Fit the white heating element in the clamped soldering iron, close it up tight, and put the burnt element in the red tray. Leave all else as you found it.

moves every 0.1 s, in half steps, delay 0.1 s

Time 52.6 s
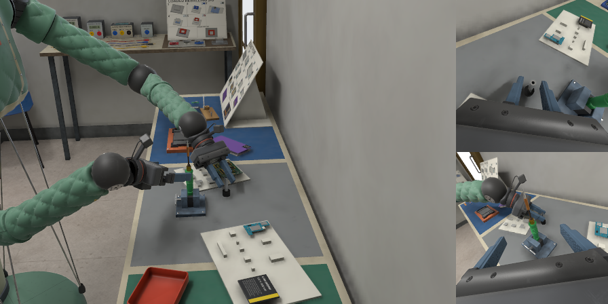C524 R462649553556537574580500439110e323688541 L498673580549562438421500438034e413634726

L493418509
L491406509e524458514
L487404507
L480400504500502500500
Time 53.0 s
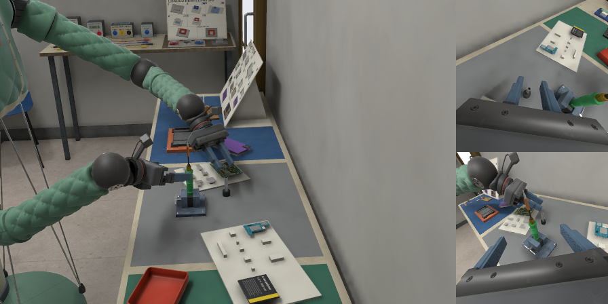C524 R462649553556537574580500439110e323688541 L497658581549562438422500438034e416628729

L470408499
L455416491500504502500e518468500
L440428482e517472494
L429444473502504502500
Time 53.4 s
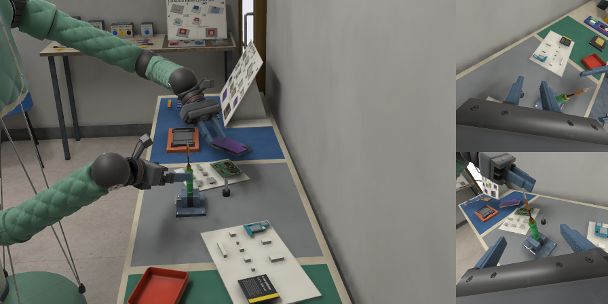C524 R462649553556537574580500439110e323688541 L490638581547562438420500439034e420620732

L420462466502506502500
L420478464502506502500
L424492466502506502500
L452510479502504502500
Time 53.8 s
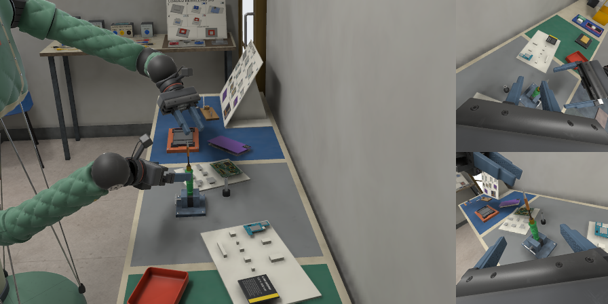C524 R462649553556537574580500439110e323688541 L474629574544564437418500442034e422619728

L479520492
L492514501
hold
L498496502
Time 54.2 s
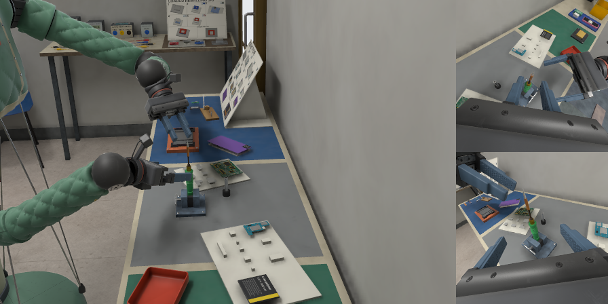C524 R462649553556537574580500439110e323688541 L467632570543565437417500444034e421622726

hold
hold
hold
L505506491500500500483
L512518483e504502479
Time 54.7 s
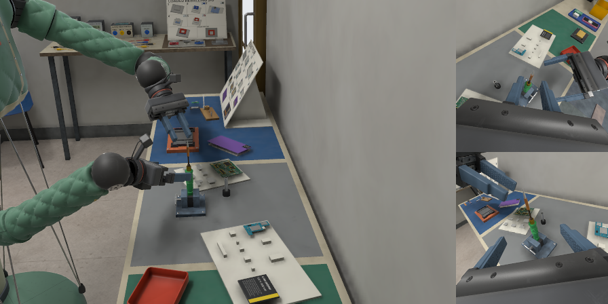C524 R462649553556537574579500439110e323688541 L468632570543565437417500444034e421622726

L516526476e506504475
L518526476
L512520481
L505508489
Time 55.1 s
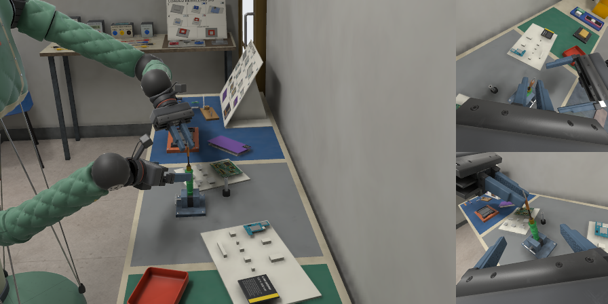C524 R462649553556537574579500439110e323688541 L472639565542565437417500444017e421623721

L502502498
hold
hold
L498498502500500500483
hold
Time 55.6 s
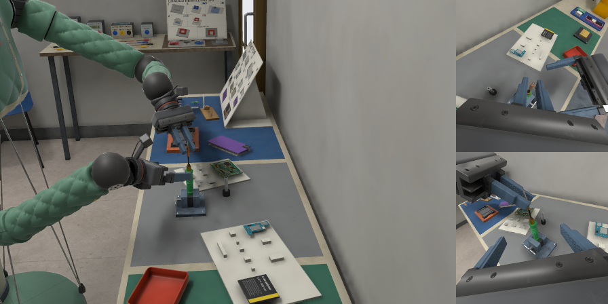C524 R462648553556537574580500439110e323688541 L472640564543565437417500444017e422623719

hold
L496496502
hold
hold
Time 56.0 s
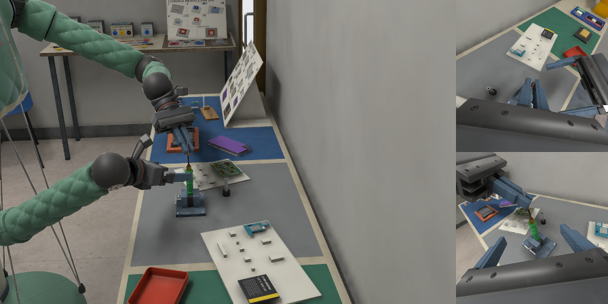C524 R462649553556537574579500439110e323688541 L472640563543565437417500444006e422623719

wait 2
L498488502
L498480502
L498472502
L498466500
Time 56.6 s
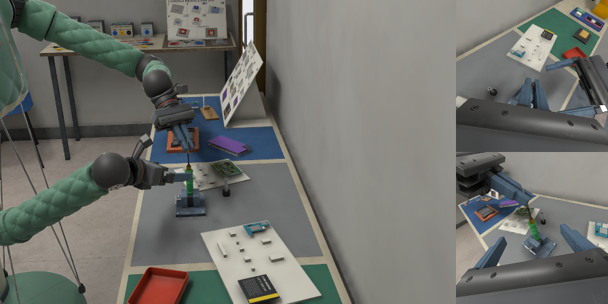C524 R462649553556537574579500439110e323688541 L472637564543565437417500444006e422623719

L498464500
L494468505
L486478516
L477492529500502500500
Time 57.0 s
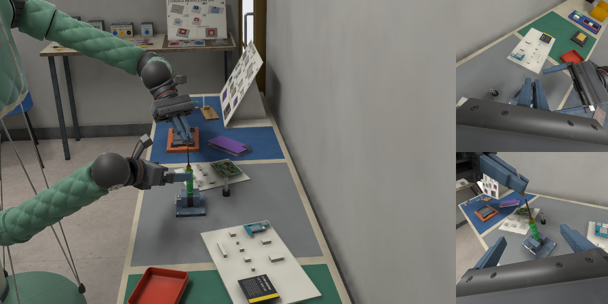C524 R462649553556537574580500439110e323688541 L472631564543565437417500444006e424620719

L466522542
L457554551e467530550
L451570553498502500500e458536557
L453568551e457536555
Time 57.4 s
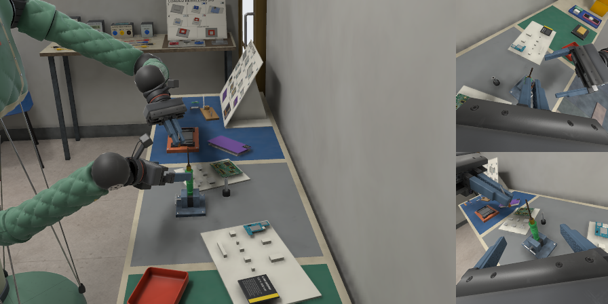C524 R462648553556537574580500439110e323688541 L464638573542565437417500444006e419623728

L455572549500502500500
L460572544
L466578540500502500500
L471582531e459530530
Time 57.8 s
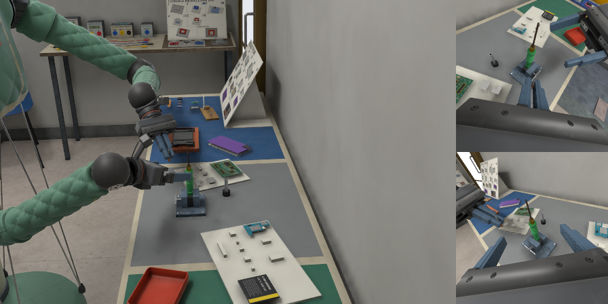C524 R462648553556537574579500439110e323688541 L455655583541565436416499446006e409632740

L480582522e466528520
L487578515e471528509
L493570509
L496554504
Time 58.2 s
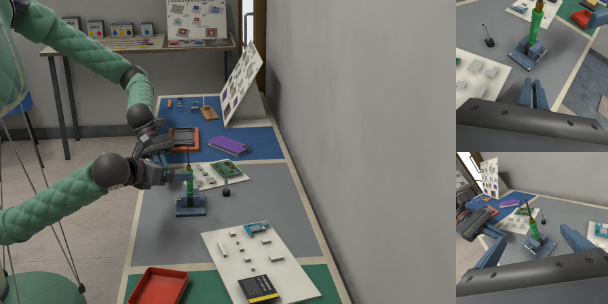C524 R462649553556537574579500439110e323688541 L452673587541565436416499446006e400639745

L498536500
L498520500
L498506502
L498498502500500500511
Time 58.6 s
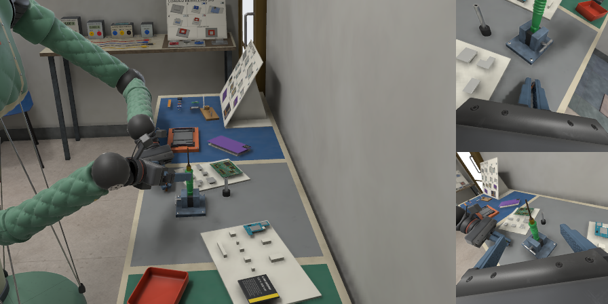C524 R462649553556537574580500439110e323687541 L452680587541565436416499446006e397643744

hold
hold
hold
hold
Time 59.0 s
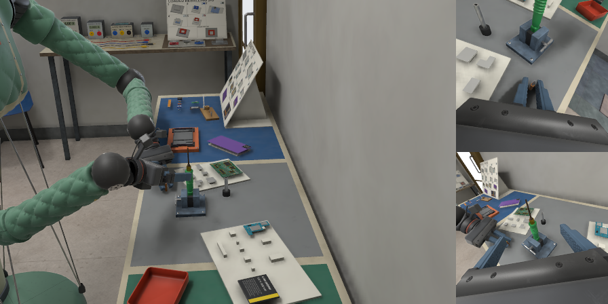C524 R462649553556537574580500439110e323687541 L452681587541565436416499446017e397643744

hold
hold
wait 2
L496484504
L495464507
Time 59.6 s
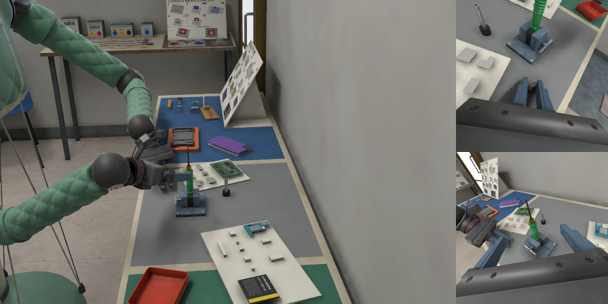C524 R462649553556537574579500439110e323687541 L452680587541565436416499446017e397643744

L495436509500500498500e521472510
L498418504498500498528e527466507
L518416482493500495500e529476487
L536426458489498491500e529490465
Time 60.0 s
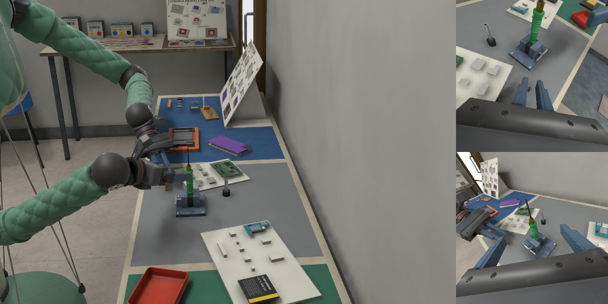C524 R462649553556537574579500439110e323688541 L451668589541564435416500446017e400638746

L554450438485498491500
L561476431485498489500
L550498441487498491500
R496496502500500500460 L538510454489498493500e503522449
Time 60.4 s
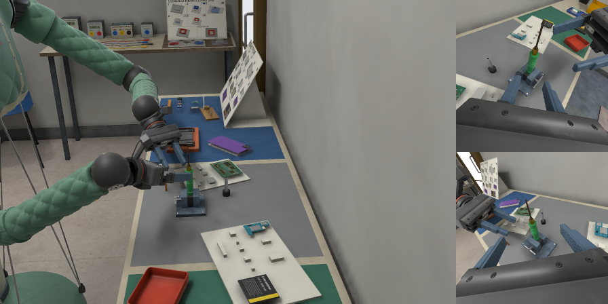C524 R462649553556537574579500439110e323688541 L461658578545556431416500445045e405639736

R499488506496500502460 L529518465493498495500e504514459
R503480510493500507460 L523522468
R507474513487500509460 L519520470
R510470515483500512460 L517518472
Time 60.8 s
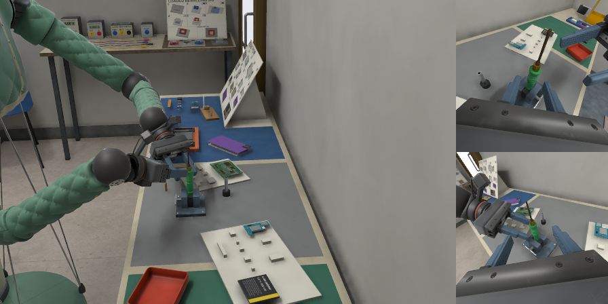C524 R462647554555540573579500439070e325687539 L470662567549550428417500444045e406642727

R510466515483500512469 L512512481
R510466517483500512500 L505506491
R510464517483500514500 L500500498
R508466515483500514500
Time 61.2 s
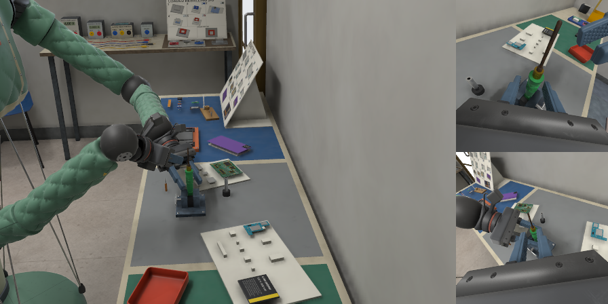C524 R465642556552552568579500439020e334683532 L473665562549550428417500444045e406644721

R505472514487500509500
R505478510491498507500
R503486506
R498494504498500500500
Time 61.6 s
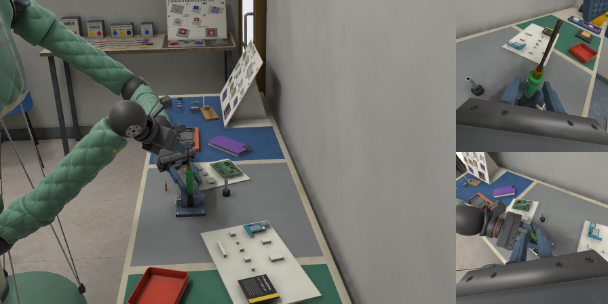C524 R467635559546565561580500439020e344679527 L473665562549550428417500444045e406644721

hold
L498496502500500500460
L498496502500500500460
L498496502500500500460
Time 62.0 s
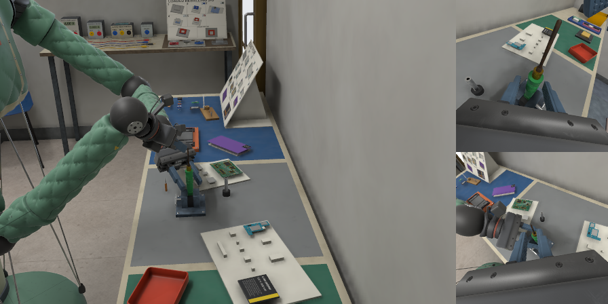C524 R467635560546565560580500439020e344678527 L473665562549550428417500444045e406644721

L498496500500500500465
hold
hold
hold
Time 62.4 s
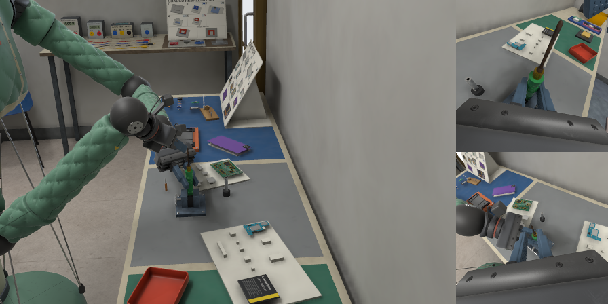C524 R467635560546565560580500439020e344678527 L473665562549550428417500444020e406644721

hold
hold
hold
R498496504
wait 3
R503506512
R512516521
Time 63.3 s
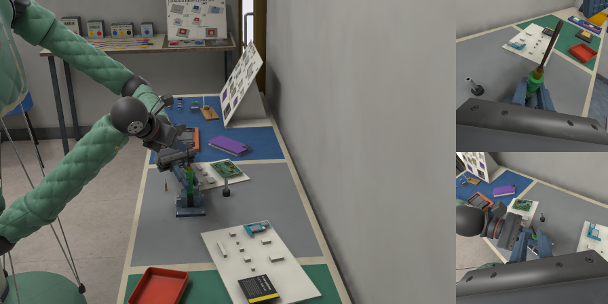C524 R467635560546565560580500439020e344678527 L473665562549550428417500444020e407644721

R517524526
R519526526
R514520521
R508510515500500500500
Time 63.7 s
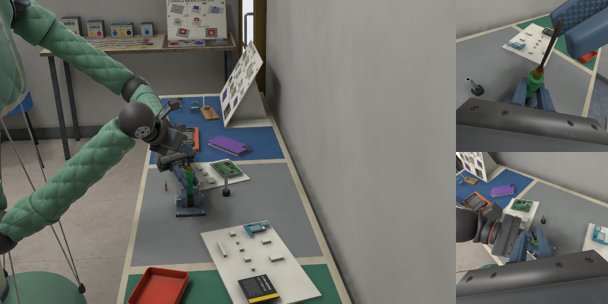C524 R471640565546565560580500440020e345679530 L473665562549550428417500444020e406644721

R501502508
hold
R498498502500500500480
hold
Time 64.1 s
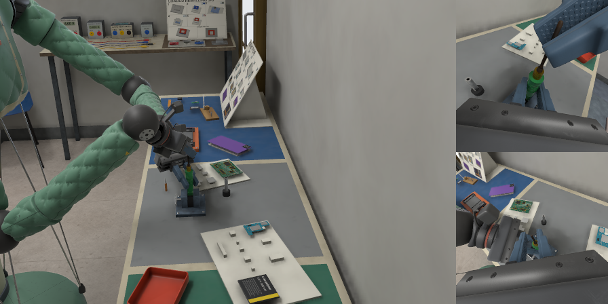C524 R472642567546565560580500440020e345680531 L473665562549550428417500444020e407644721

hold
hold
hold
hold
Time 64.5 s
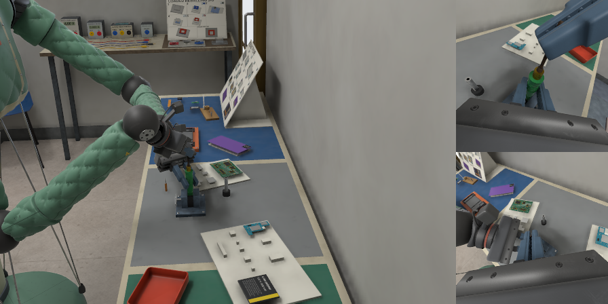C524 R472642567546565560580500440003e345680531 L473665562548550428417500444020e407644721

R496490502
R496486502 L498498502
R498482502
R498478500
R498472500
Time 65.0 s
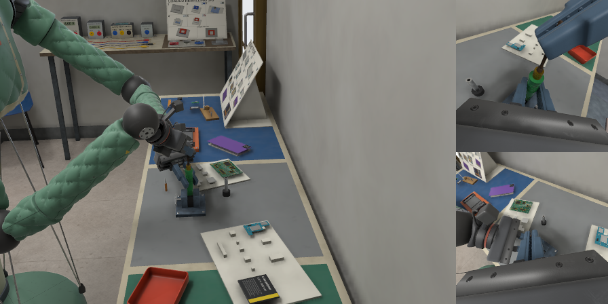C524 R472641567546566560580500440003e346679531 L473664562549550428417500444020e406644721

R496470500
R496470500
R496472500
R494468497
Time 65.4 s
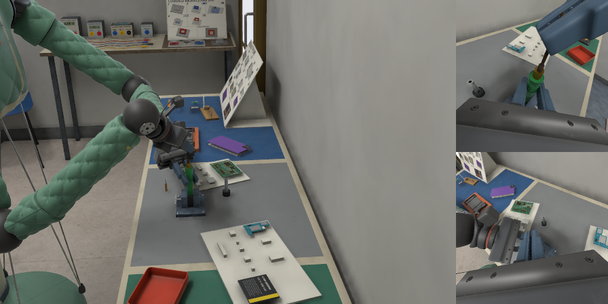C524 R472638567545566560580500440003e348679531 L473663562549549428417500444020e407643721

R494476497
hold
R500504504
R500502504 L498496502500500500525
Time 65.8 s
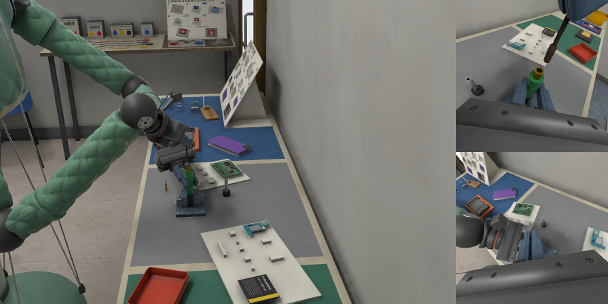C524 R472634566546565560580500440003e349678530 L473665562549550428417500444020e406644721

R498486500
R497474488496500502500
R494482456484496506500
R490506423475492511500 L496496502
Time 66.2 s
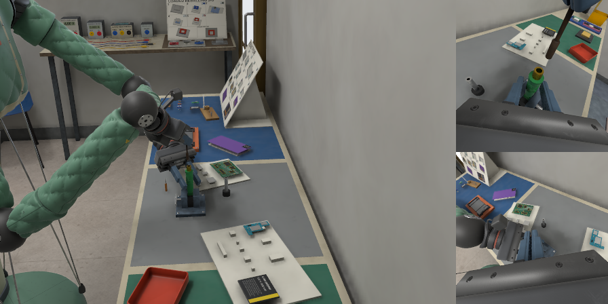C524 R472633566546566560580500440003e351677529 L473665562549550428417500444034e407644721

R488518403471490513500 L491492509
R487518397467490515500 L486486518
R485516395465490516500 L479478530e499490528
R485518397467490513500 L474472539e498488536
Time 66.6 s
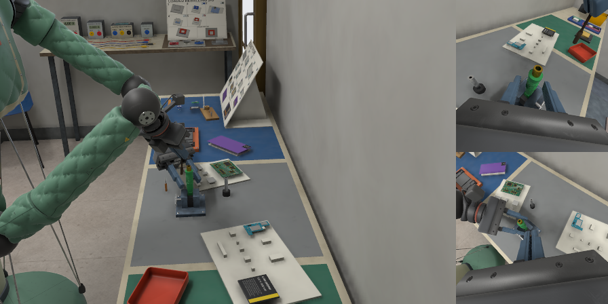C524 R470636545535581547584496446003e352668511 L472664564549550428417500444045e406644723

R486516399469490513500 L472470543e496488539
R487516397467490513500 L472464539e498488536
R487514395467490513500 L478444536e505478534
R487514393467490513500 L482422538500498500475e513466533
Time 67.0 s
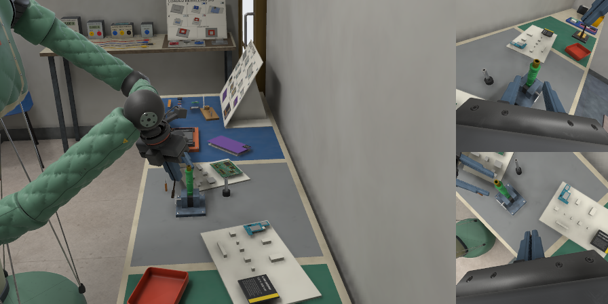C524 R467640522522593528588492454003e350657492 L466658572549550428417500444045e404642732

R487516397469490513500 L486424558500496500500e507464548
R487516395467490513500 L490436583500492502500e493470565
R488516403467490513500 L494466601500488504500e477478575
R489516413467490513500e493418428 L497486607500488502500e466484578
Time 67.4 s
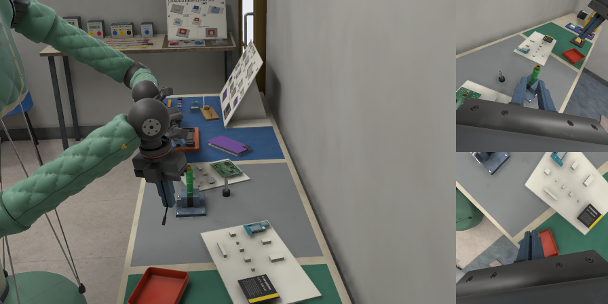C524 R465645498511599506593492463003e347645477 L463643585551551430419500441020e404635744

R490526425467490513500e492400418 L499496613500486502500e458486581
R490534439469490513500e497408436 L501498608502486502500e458482577
R491544451469490513500e508434461 L501500610502486502500e455478575
R494548464469490513500e517470488 L499500611502486504500e453476575
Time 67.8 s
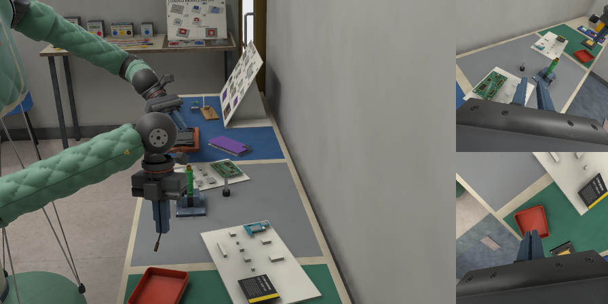C524 R463650482501599484596494471003e343625460 L463641606556552436425499434020e394631763

R496554476469490513500e523498506 L500500615502486504500e449474576
R497548486471492511500 L501498612500486502500e449470572
R495536492479494508500 L501498610500486502500e449466568
R496524496486496505500 L499498613502484502500e447462568
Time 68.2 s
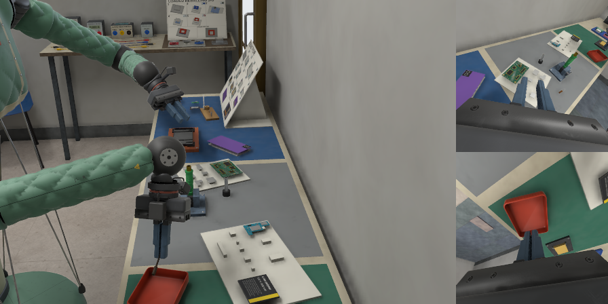C524 R462663474493591460598499480003e345621458 L464642633562554443433498425020e382625780

R498508500492498503500 L497498611502486502500e446460562
R498502502 L499500613502486504500e444456562
L499500611502486504500e446454558
L499500613502486502500e443452556
